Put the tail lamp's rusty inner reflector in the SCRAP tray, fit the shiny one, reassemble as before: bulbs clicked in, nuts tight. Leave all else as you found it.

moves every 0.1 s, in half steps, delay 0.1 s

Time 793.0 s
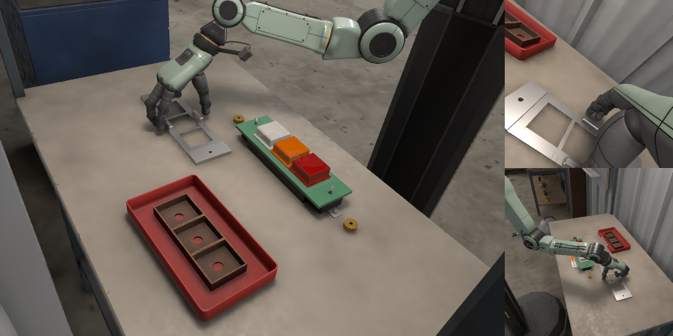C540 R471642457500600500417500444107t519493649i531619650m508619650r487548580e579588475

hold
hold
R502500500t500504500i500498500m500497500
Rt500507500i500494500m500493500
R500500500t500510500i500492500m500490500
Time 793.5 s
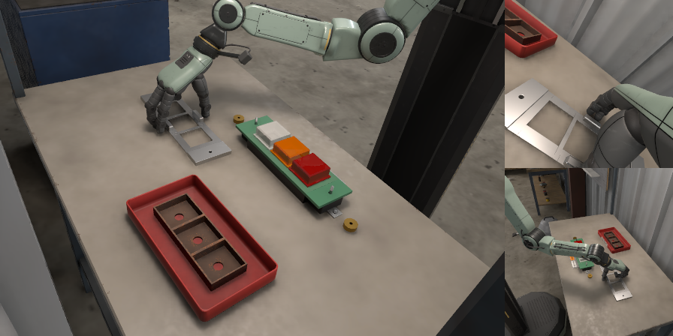C540 R471643457499600500417499444105t519494649i531618650m508619650r487548580e579588475

Rt500510500i500490500m500490500
Ri500490499m500490500
Rt500501500i500502500m500499500
Rt500510501i500501500m500498500r500500499
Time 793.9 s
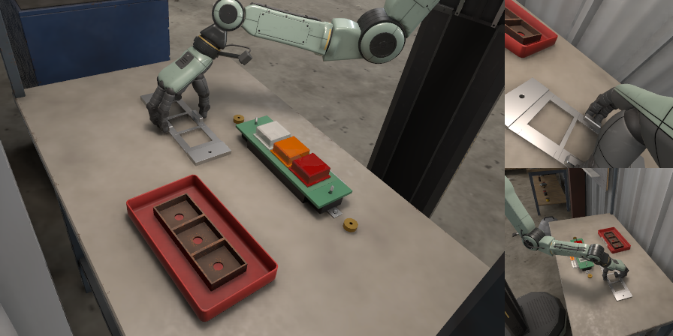C540 R471644457499600500417499444088t519501648i531608650m508608650r487548580e579588475

Rt501519501i499498501m500496500r500500496
Rt501522500i499492501m500491499
Rt501519500i499491501m500489499r500500496
R500494500i499490501m500488499r500500497
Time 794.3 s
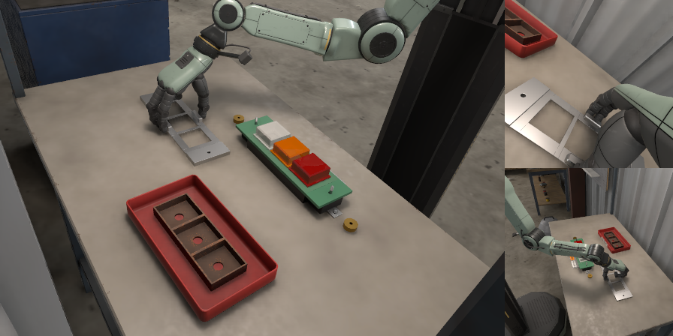C540 R471643457499600500417499444087t520505649i531611650m508611650r487548576e579588475

R500484500t500518500r500500497
R500470500r500500497
R500454500t500519500i500491500r500501497
R500442500
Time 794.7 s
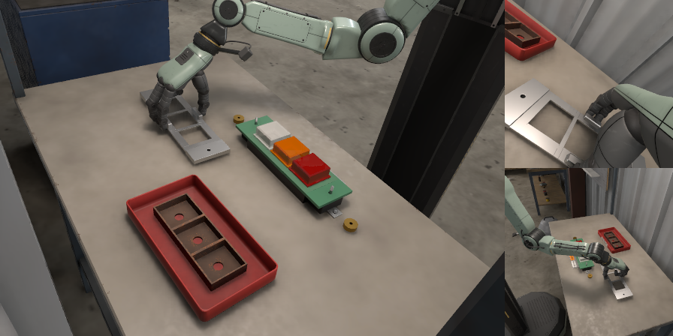C540 R471639457499600500417499444087t520505649i531610651m508610650r487549572e579588475

R500440500r500501497
R511444495
R528448484500500498500
R551462473r500501498
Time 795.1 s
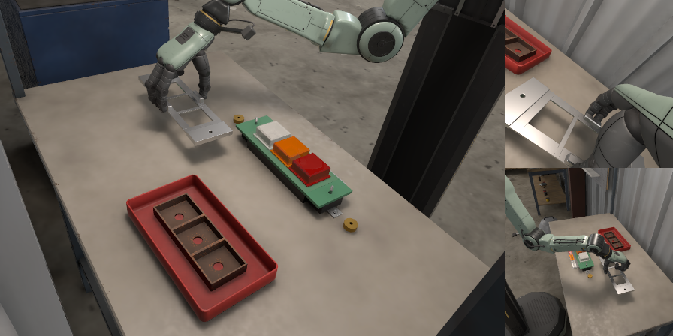C540 R472626456499600500417499444087t520504649i531610650m509610650r487550569e580588474

R572482460
R585498454
R589502452
R589502452
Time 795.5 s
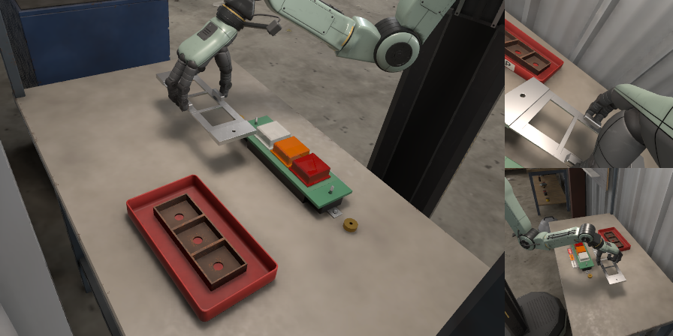C540 R488623448499600500417500444087t520504649i531610650m509610650r487551567e595593472

R587500454
R587500454
R587500454
R585500452
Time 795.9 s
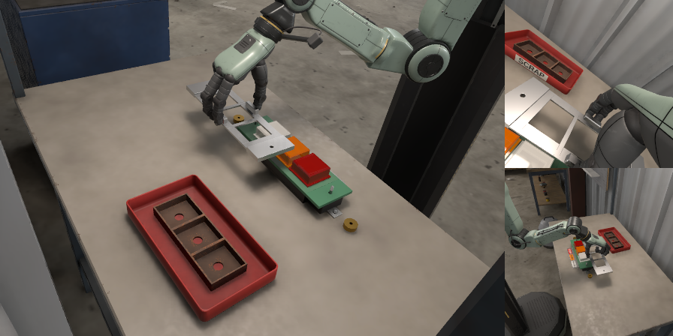C540 R508623438499600500417500444087t520504649i531610650m509610650r487551567e612596472

R587500452
R584502456
R580504457
R561510465
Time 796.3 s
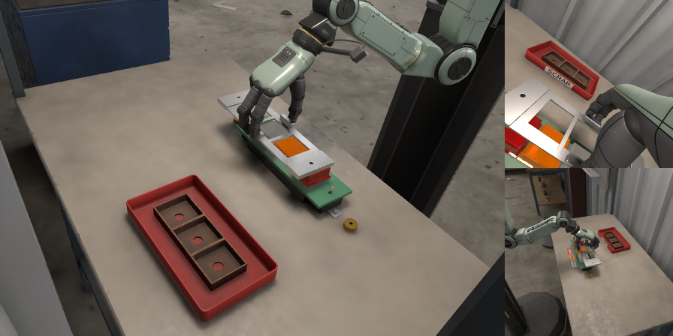C540 R527623428499600500417500444087t520504649i531610650m509610650r487551567e627596476

R532518483
R511520495
hold
hold
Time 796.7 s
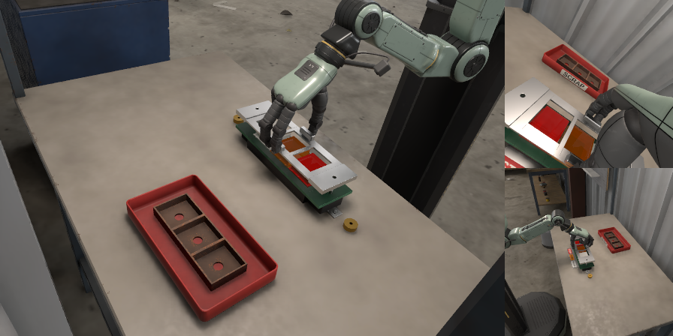C540 R533626424500600500417500444087t520504649i531610650m509610650r487551567e631596478

R500498500
hold
R502502500
R502506502500498500500
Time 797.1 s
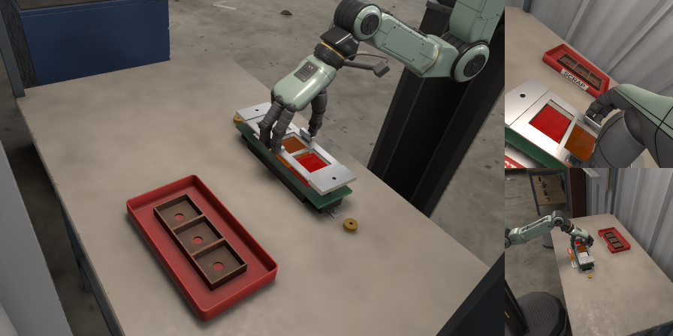C540 R533627424500600500417500444087t520504649i531610650m509610650r487551567e631596478

R504510502
R502512502
R502514500
R500514500
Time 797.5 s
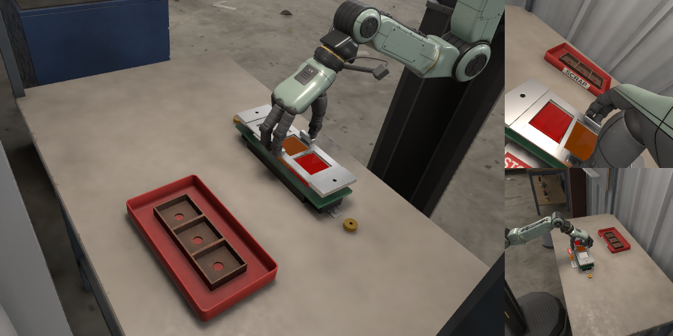C540 R534629425500600500418500443087t520504649i531610650m509610650r487551567e632596478

R500514500
R500512500
R500508500
hold
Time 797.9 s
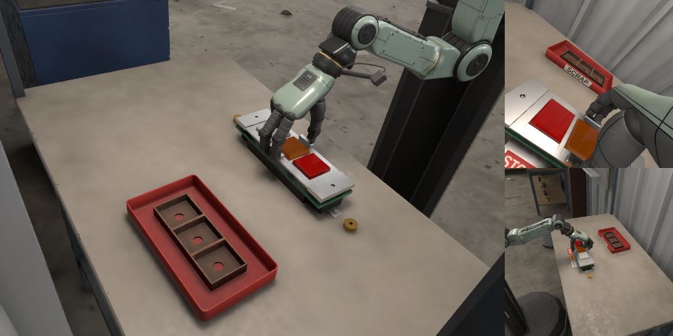C540 R534632425500600500418500443087t520504649i531610650m509610650r487551567e633596478

hold
hold
R500504500
R500508500
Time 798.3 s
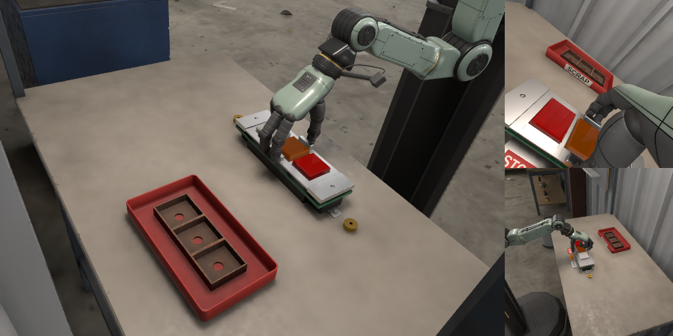C540 R534632425500600500418500443087t520504649i531610650m509610650r487551567e633596478

R500510498
R500508498
hold
hold
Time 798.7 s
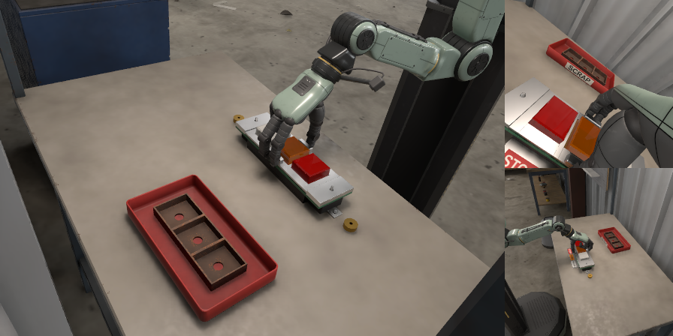C540 R534634424500600500418500443087t520504649i531610650m509610650r487551567e633596479

Rt500510501i500496501m500494500
Rt501500500i500499500m500499500
Rt500499500i500501500m500501500
hold
Ri500501500m500501500
Rt500499500i500502500m500501500
Rt500495500i500505500m500505500r500500501
Rt500493500i500505500m500505500r500498506
Rt500496500i500503500
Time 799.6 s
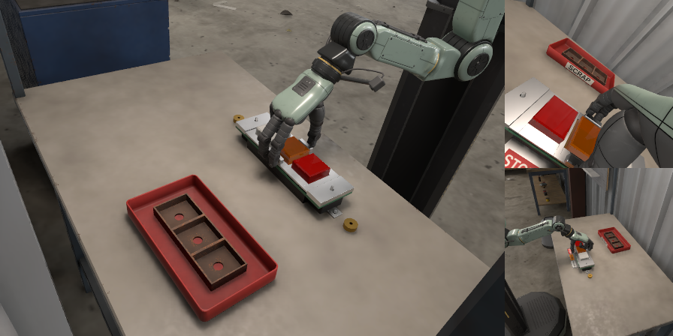C540 R534634424500600500418500443100t520497649i531616650m509616650r487550569e633596479

Rr500499507
R500496500r500500507
R500492500
R500482500r500500503
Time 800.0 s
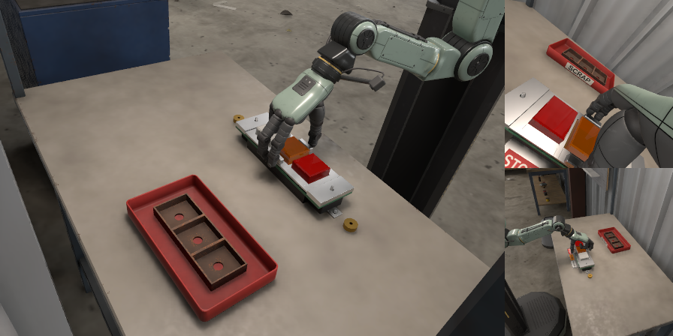C540 R534634424500600500418500443102t520496649i531617650m509617650r487549578e633596478

R500470500
R500470500
R500478500r500500501
R500488500
